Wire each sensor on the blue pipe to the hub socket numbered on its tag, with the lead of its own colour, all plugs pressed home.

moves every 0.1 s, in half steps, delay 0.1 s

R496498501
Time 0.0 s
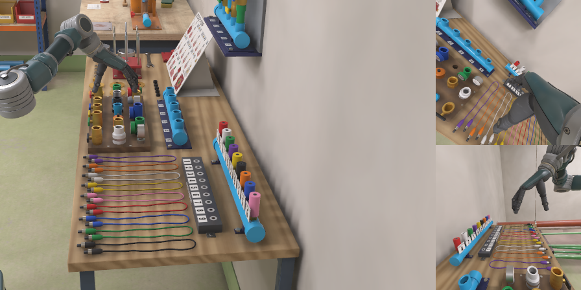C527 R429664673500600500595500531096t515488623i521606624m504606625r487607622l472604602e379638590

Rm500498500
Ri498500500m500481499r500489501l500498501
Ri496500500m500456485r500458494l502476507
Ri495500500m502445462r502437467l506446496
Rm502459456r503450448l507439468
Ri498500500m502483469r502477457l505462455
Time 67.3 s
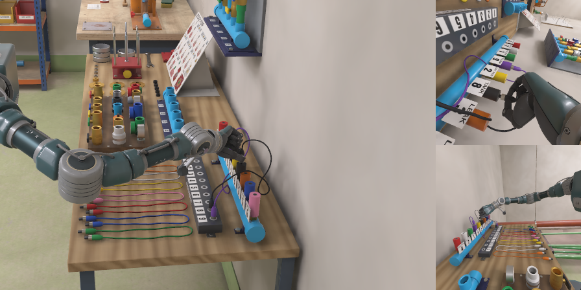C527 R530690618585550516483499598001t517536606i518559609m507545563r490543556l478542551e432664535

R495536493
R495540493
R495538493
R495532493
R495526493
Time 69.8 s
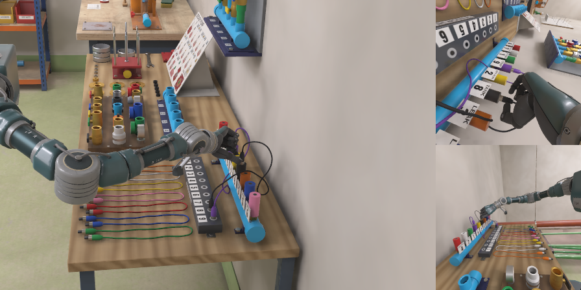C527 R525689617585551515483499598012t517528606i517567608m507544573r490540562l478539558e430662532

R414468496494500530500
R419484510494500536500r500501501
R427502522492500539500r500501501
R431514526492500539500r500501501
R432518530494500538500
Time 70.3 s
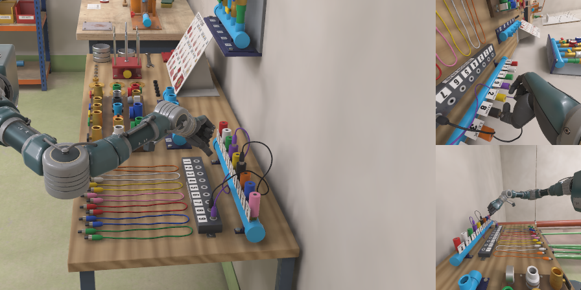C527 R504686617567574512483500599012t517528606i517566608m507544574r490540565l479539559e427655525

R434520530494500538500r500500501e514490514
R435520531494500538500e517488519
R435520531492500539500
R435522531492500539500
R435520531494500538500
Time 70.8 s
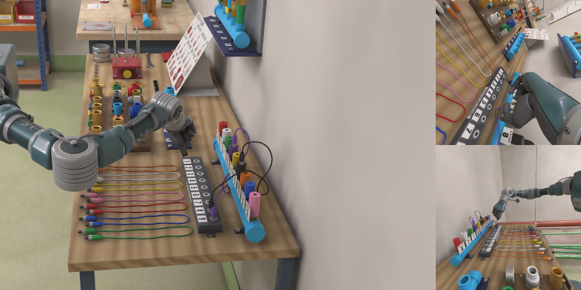C527 R487691624540591507483500599012t517528606i517566608m507544574r490540566l479539559e431653529

R434524530494500538500
R432526530494498538500
R430530529494498538500
R423536529494500538500
R416542527492500537500e509516520
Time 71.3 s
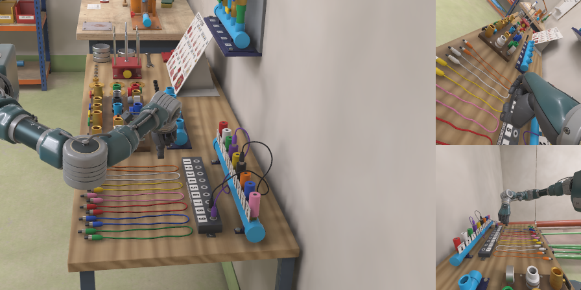C527 R467700632503600501482500598012t517528606i517566608m507544574r490540566l479539559e435655536

R411546525494500536500
R411548525494500536500
R411552523494500536500
R411550523493500534500
R411550525495500534500e500534517
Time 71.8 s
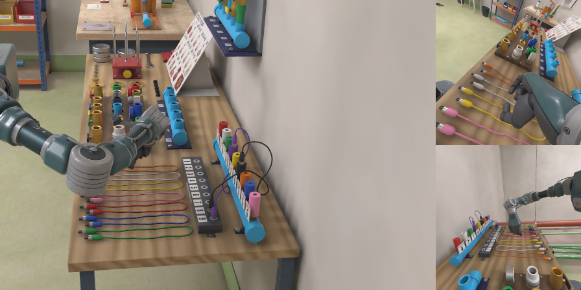C527 R442712637470595494482501598012t517528606i517566608m507544574r490540566l479539559e436662540

R423544521495500529500e500530517
R438534518495500523500
R459522510496500514500
hold
R494500502501500502500
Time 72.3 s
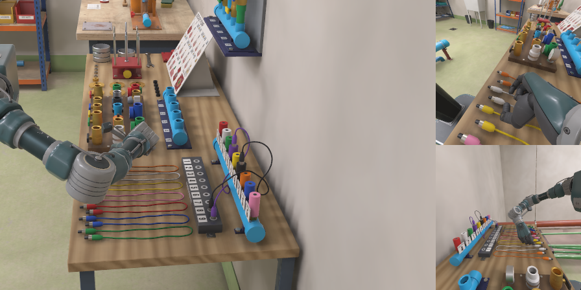C527 R425721641451587490482501598012t517528606i517566608m507544574r490540566l479539559e435670544

hold
hold
R496508499
R489522500502502499500
R482532498
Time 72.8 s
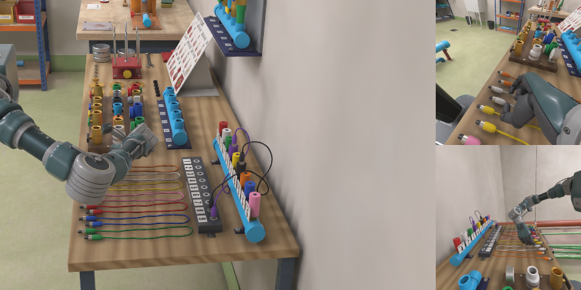C527 R425722641451586490482501598012t517528606i517566608m507544574r490540566l479539559e435671544

R478534499
R478528499
R478518499
R482510498
hold
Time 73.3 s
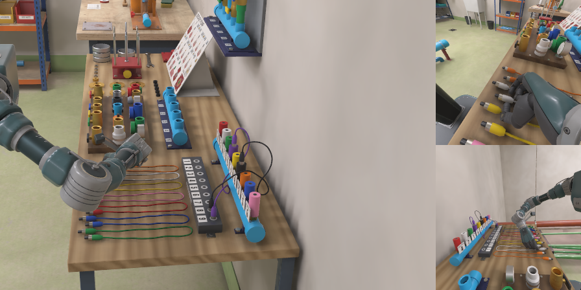C527 R420729640450586491483500598012t517528606i517566608m507544574r490540566l479539559e433675543

Rt500499500
R498502501
hold
hold
Ri500499499
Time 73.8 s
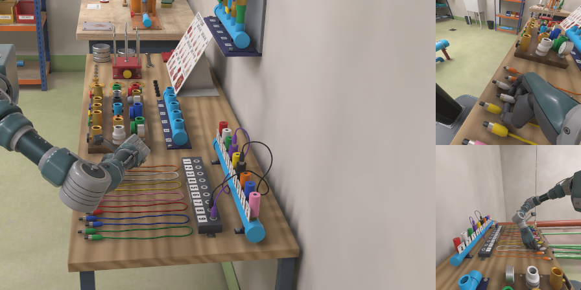C527 R419729640451586491483500598012t518528606i517566608m507544574r490540566l479539559e432675542

Rt500501500i500498499
Rt500505500i501495500
hold
Ri501496500
Ri500495500
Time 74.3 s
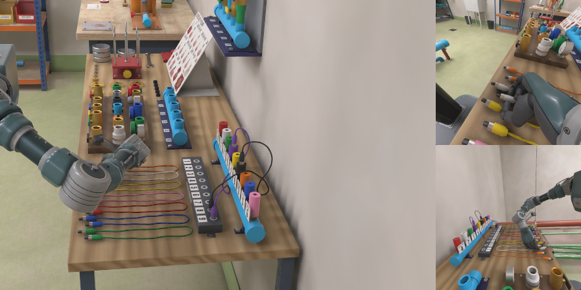C527 R419730640451586491483500598006t518532606i518562608m507544574r490540566l479539559e432675542

Rt500502500
Rt500502500i500495500
Rt500505497i501494497r500500499
Rt501514492i503486491m500500497r500500497l500500498
Rt503523486i505479485l501500497
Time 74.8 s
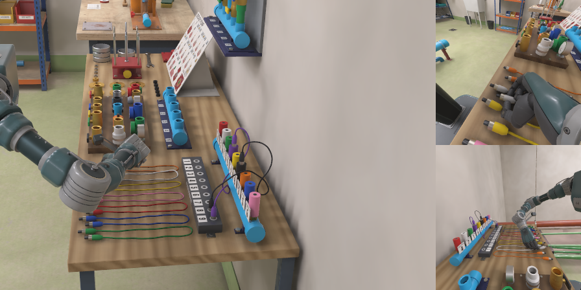C527 R419729640451586491483500598002t518533606i518558608m507544574r490540566l479539559e432675542

Rt503523486i505479485m500500497r500500497
Rm500500497r500500497l501501497
Rt503521487i505479486m500500497r500500497
Rt503523485i505478484m500500497r500500497l500500498
Ri505477484m500500497r500500497l500500498
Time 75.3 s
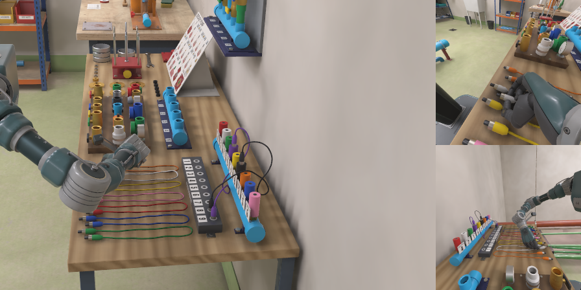C527 R419729640451586491483500598001t518535606i518558608m507544568r490540561l479540555e432675542

Rm500500497l500500498
Rm500500497r500501498l500501498
hold
Rt503524484i505477483m500501498r499501499l500501499
R500488500499502498500t503527481i506474479r499501499l500501499
R504466499500502494500t504528480i507473478
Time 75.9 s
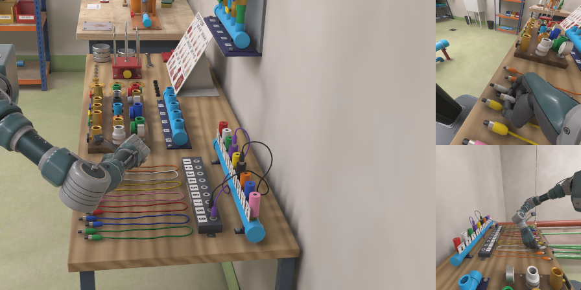C527 R419729640451587492483500598001t518535606i518558608m507544564r490541557l479541552e432675542

R517446494499504485500t503527481i506474479m500500499r500501499l500501499
R532442489498506475500t503523484i506476483m500501498r500501498l500501499
R543444483497508467500t502519488i504480487m500501497l500501498e503444473
R545450482497508463500t502515491i504483490m500501498r500501498e501442472
R545452482497508463500t501514492i503485491m499500500r500502499e496450472
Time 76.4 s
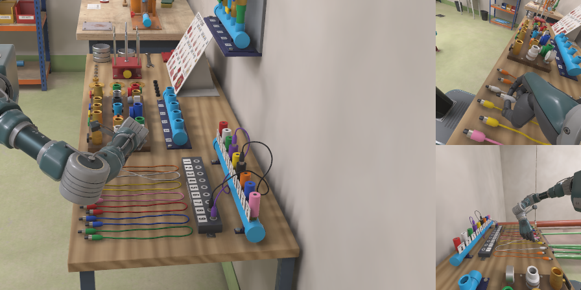C527 R427718637465594492488503599001t518535607i518558609m507546561r490542555l478542550e433665538

R545454482497508463500m500499501l500500501
R548456481496508463500r500501501
R556460478496510463500m500500501
R565464475497510463500m500500501
R574466470497508463500
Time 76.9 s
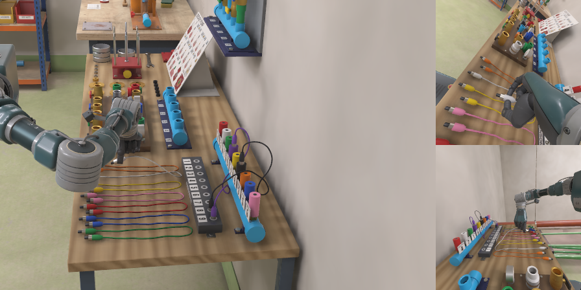C527 R441706632498600492498508600001t518535607i519558609m507545562r490544555l478543551e432654531

R582470467496508463500
R587472465496508463500
R589476464496510463500
R589476464497508463500e485490482
R589476464497508463500t502516491i503483489l501499500e486490484
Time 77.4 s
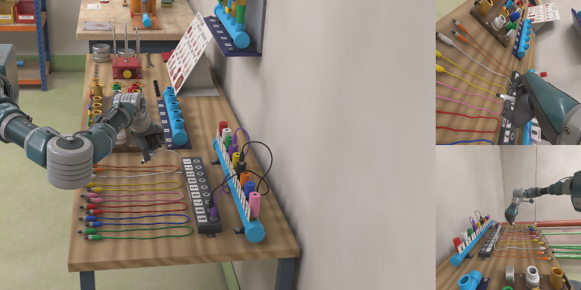C527 R465698623530595488509509599001t518535607i519558609m507545562r490544555l478543551e428650526

R591476464496508463500e489496487
R592478466496508463500t503519488i504481487e492500490
R590476466498510465500t503521486i505479485
R589478464497510463500t504524483i506476482
R587482465497508463500t504525483i506475481
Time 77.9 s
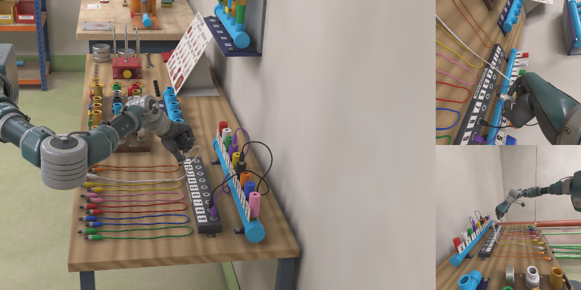C527 R492692613558580483520507598001t518535607i518558609m507545562r490544556l478542551e426649523

R574504470496508463500t504527480i507474478
R551538478496510463500t504528479i507473477
R524572489497508467500t504528478
R501592497499506473500
R490592501500502481500
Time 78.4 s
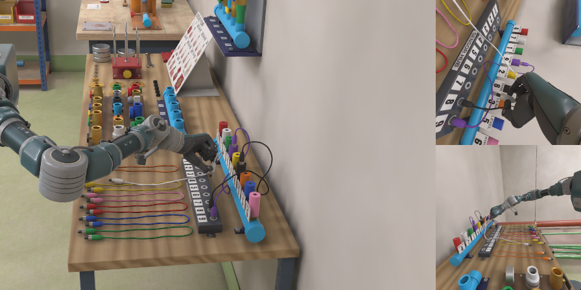C527 R510697606578557476529501596001t518536606i518558609m507545562r490544556l478542551e425658524

R492574503500500489500
R495544504t503525482i506475480e496526508
R497518503499500498500t503521486i505478484m500501498r499501498l500501499e501506504
Rt502517489i504481487
Rt501514492i503484490m500500499r500500499
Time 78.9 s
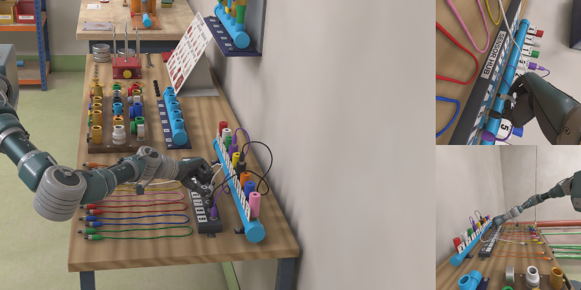C527 R509713606583550475530498595001t518536607i518558609m507545562r490544555l478542550e422670525

Rm500499501
hold
hold
R500498500t502515491m500500501r500500501l500499501
hold
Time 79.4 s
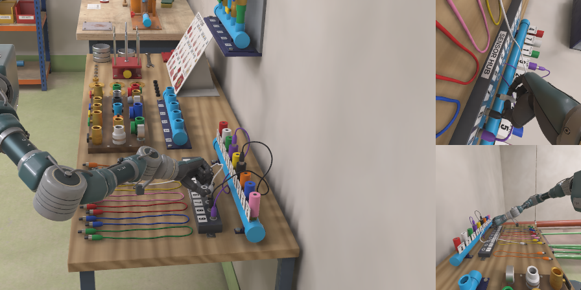C527 R509713606583550475530498595001t518535607i520558609m507545562r490544554l478543550e422669525

hold
hold
R492504503
R489510504
R491512503
